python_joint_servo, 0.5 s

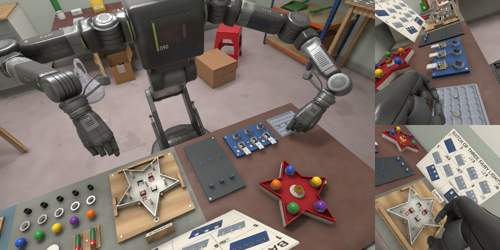R joints 78 88 -77 126 75 -54 23, 397 -328 952, 0 0 -100, 94 34 0, 17, tips 15 24 124, 15 69 125, 7 43 74, -10 40 66, -21 39 60. L joints 67 57 -82 65 127 -69 -71, 469 341 800, -23 -13 -96, -37 93 -3, 0, tips 18 -35 106, 19 -57 108, 7 -44 67, -10 -41 60, -21 -40 54. Torso joints 280. Base. Camera 817 -205 1420, -65 20 -74, 37 93 -8
right.servo_j([1.360, 1.538, -1.344, 2.207, 1.311, -0.942, 0.397])
right.gripper.move(0.017)
right.move_thumb(0.015, 0.024, 0.124)
right.move_index(0.015, 0.069, 0.125)
right.move_middle(0.007, 0.043, 0.074)
right.move_ring(-0.010, 0.040, 0.066)
right.move_little(-0.021, 0.039, 0.060)
left.servo_j([1.171, 0.995, -1.423, 1.128, 2.213, -1.212, -1.233])
left.gripper.move(0.000)
left.move_thumb(0.018, -0.035, 0.106)
left.move_index(0.019, -0.057, 0.108)
left.move_middle(0.007, -0.044, 0.067)
left.move_ring(-0.010, -0.041, 0.060)
left.move_little(-0.021, -0.040, 0.054)
torso.move(0.280)
base.move(0.000, 0.000, 0.000)

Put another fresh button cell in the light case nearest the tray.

right.servo_j([1.358, 1.538, -1.345, 2.206, 1.310, -0.940, 0.397])
right.move_thumb(0.015, 0.025, 0.124)
left.servo_j([1.179, 0.909, -1.454, 1.058, 2.302, -1.123, -0.901])
left.gripper.move(0.001)
left.move_thumb(0.018, -0.037, 0.105)
left.move_index(0.019, -0.055, 0.107)
left.move_ring(-0.010, -0.042, 0.060)
